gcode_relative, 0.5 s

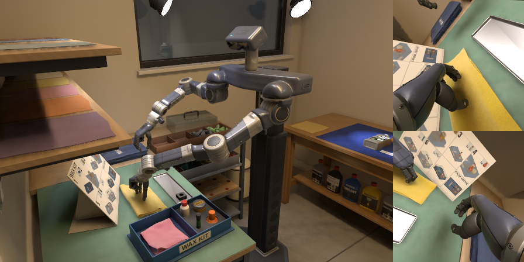R 467 -375 951, 0 0 -100, 99 -12 0, 26, tips 15 26 124, 24 68 125, 6 67 125, -10 40 66, -21 39 59. L 591 -134 823, 14 0 -99, 2 100 0, 58, tips 15 -10 124, 24 -83 125, 6 -83 126, -10 -40 66, -21 -39 60. Base. Camera 955 988 1576, -49 -80 -35, -85 53 -3

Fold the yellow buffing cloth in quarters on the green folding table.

T1 G91 G1 X0.0 Y0.0 Z0.0 A0.0 B0.0 C0.0 S26.8
T2 G91 G1 X0.0 Y0.1 Z-6.9 A0.0 B0.0 C0.0 S57.7
T2 M100 (index) -1.1 0.5 0.9
